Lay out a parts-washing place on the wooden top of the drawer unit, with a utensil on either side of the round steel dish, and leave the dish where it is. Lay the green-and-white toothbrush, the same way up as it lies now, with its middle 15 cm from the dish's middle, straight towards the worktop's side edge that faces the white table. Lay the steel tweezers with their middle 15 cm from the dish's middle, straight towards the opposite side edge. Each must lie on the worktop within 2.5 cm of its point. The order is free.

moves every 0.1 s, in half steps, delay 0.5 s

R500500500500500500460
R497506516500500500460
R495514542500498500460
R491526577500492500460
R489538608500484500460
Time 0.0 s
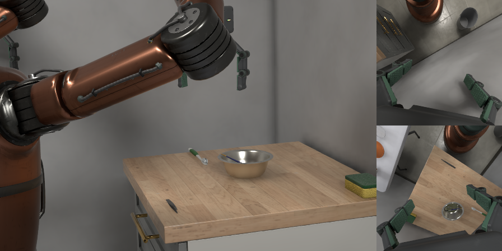C512 R511550599500600500414501551138e503517516 L352549723500600500414500551138e396499647

R488544627500476500460
R486548637500472500460
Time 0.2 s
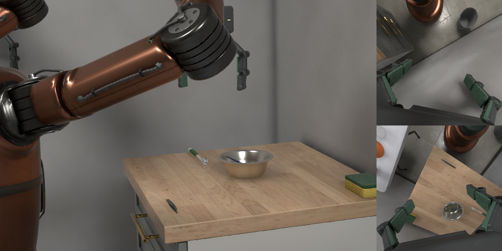C512 R511550599500600500414501551135e503517516 L352549723500600500414500551138e396499647

R485550639500470500460
R484550641503468499460
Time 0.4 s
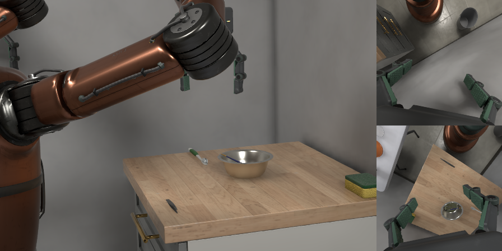C512 R511551602500600500414500551120e504517518 L352549723500600500414500551138e396499647

R484550641503468499462e518526631
R486550642503468499500e510526630
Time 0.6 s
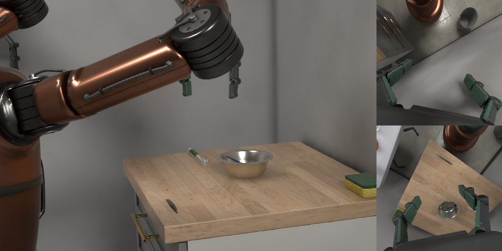C512 R510554610500600499412500547102e507518524 L352549723500600500414500551138e396499647

R486550642503468499500
R486548642503468499500
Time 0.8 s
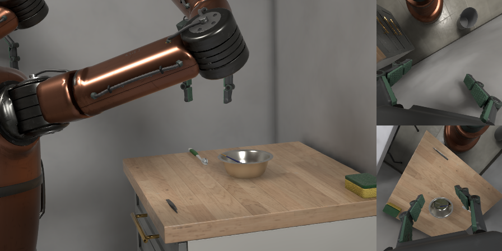C512 R509558621500600499408500540084e511520535 L352549723500600500414500551138e396499647

R486548642503468499500
R487550640503468499500
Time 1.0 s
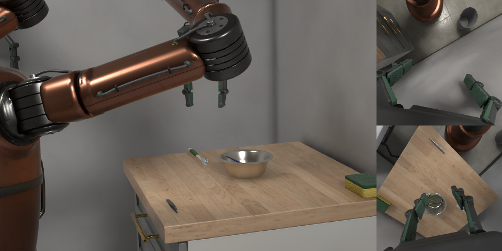C512 R508562633500600499405500532066e514522546 L352549723500600500414500551138e396499647

R486550642503468499500
R487550640503468499500
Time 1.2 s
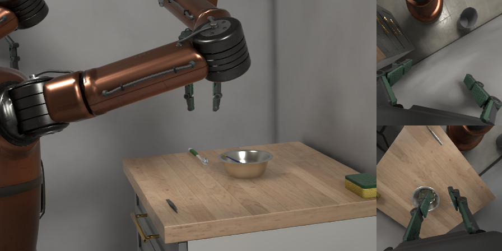C512 R507566644500600499403500523048e515524556 L352549723500600500414500551138e396499647

R487554640503468499500
R488560636503468499500e445528625
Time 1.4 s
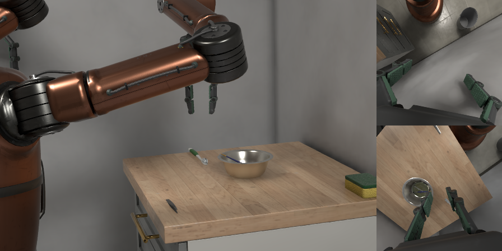C512 R506570655500600499401500515042e515527567 L352549723500600500414500551138e396499647

R489572630503468497500e441530614
R491582620503470497500
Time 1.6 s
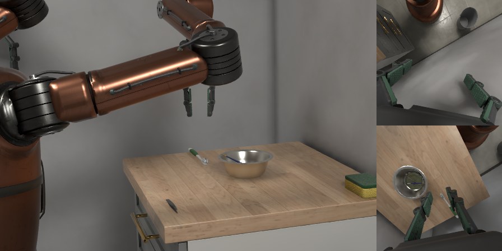C512 R505574666499600499400499506042e513529578 L352549723500600500414500551138e396499647

R491582603503476497500
R494576582
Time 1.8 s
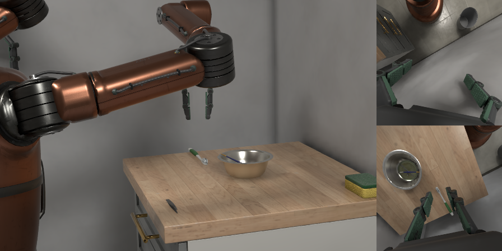C512 R503578677499600499400499497042e511532589 L352549723500600500414500551138e396499647

R496558555
hold
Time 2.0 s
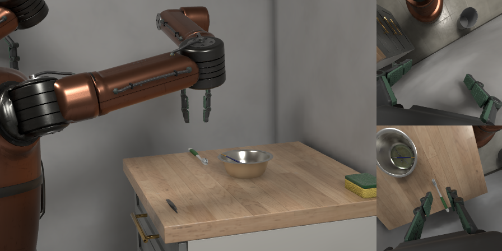C512 R502583688499600499401499488042e506535599 L352549723500600500414500551138e396499647

R502512512503498499500
hold
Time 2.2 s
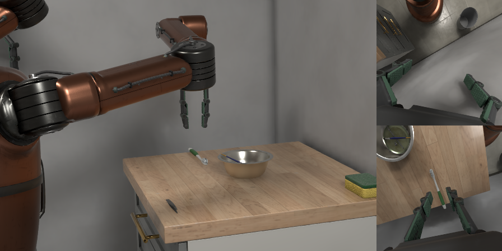C512 R501589698499600499402499480042e501537608 L352549723500600500414500551138e396499647

hold
hold
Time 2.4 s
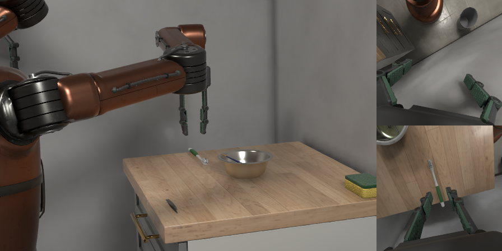C512 R501595705499600499403499476042e496540615 L352549723500600500414500551138e396499647

R500520500501500498494
R502542501
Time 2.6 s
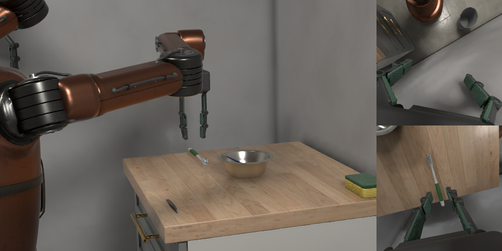C512 R501598707500600499403499476042e494542618 L352549723500600500414500551138e396499647

R502558501
R503560503
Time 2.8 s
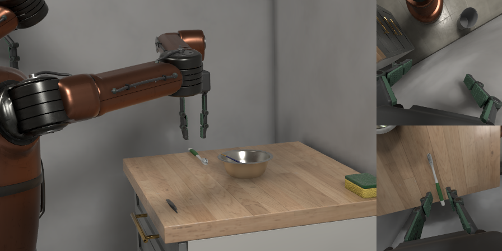C512 R501598707500600500403500475042e494543618 L352549723500600500414500551138e396499647

R502550501
R502536501
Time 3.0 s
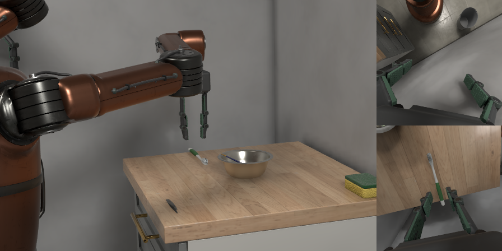C512 R501598707500600500403500475041e494543618 L352549723500600500414500551138e396499647

R501524498
R500518500500500500465
